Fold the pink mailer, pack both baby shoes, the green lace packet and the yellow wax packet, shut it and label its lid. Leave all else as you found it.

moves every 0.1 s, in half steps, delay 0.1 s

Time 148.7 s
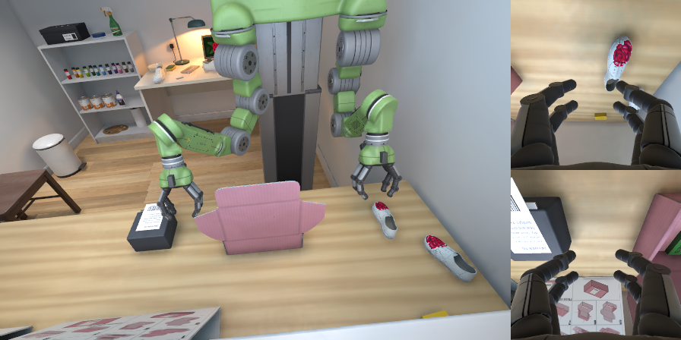C540 R437640372502593462600500507058t519463647i518537647m482536647r482463647e474626446 L583640382502593462600500506058t518537646i518463646m482463646r482537646e583629466

L407494486508498500500t500509500i500490500m500490500
L418494463510496502500r500507500
L460496431510496502500
L508500407508496503500
L540502395508496503500
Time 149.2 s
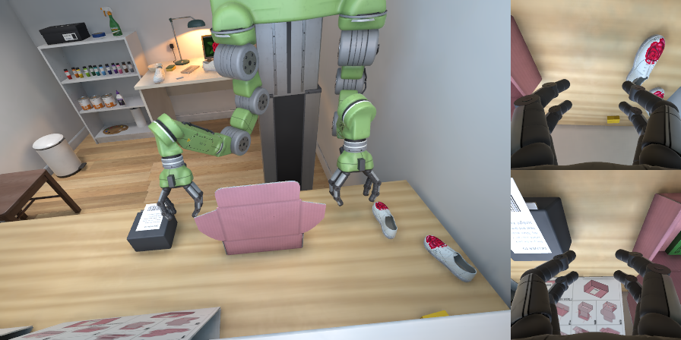C540 R437640373502593462600500507058t519463647i518537647m482536647r482463647e474626446 L566639372504595470600499510077t518546646i518453646m482453646r482547646e579622450

L550502394507496502500
L552500397506496500500
Re500502500 L552500397504496502500e511464407
L552500397504496502500e514464404
L552502394504498502500e518460403
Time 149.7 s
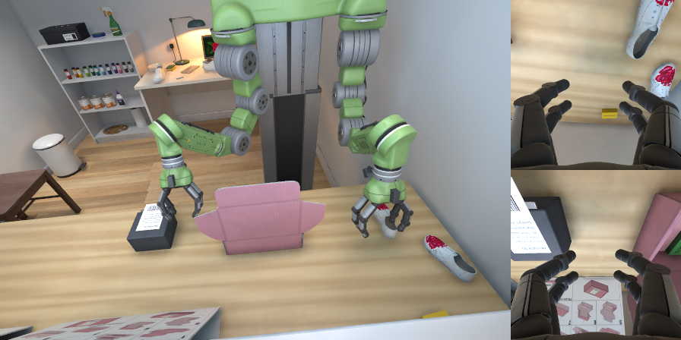C540 R437640372502593462600500507058t519463647i518537647m482536647r482463647e474626446 L578640345503597478599500513077t518547646i518453646m482453646r482547646e581614425

L552502394506498500500e522456402
L554500395506496500500e524446404
Re503492503 L554502395504496502500e524442404
L551508398503496500500
L546526413503498500500
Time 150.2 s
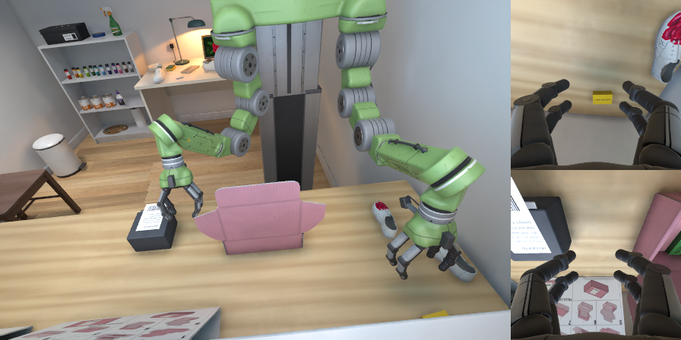C540 R437640372502593462600500507058t519463647i518537647m482536647r482463647e474626447 L590642318502599485599500516077t518547646i518453646m482453646r482547646e586599400

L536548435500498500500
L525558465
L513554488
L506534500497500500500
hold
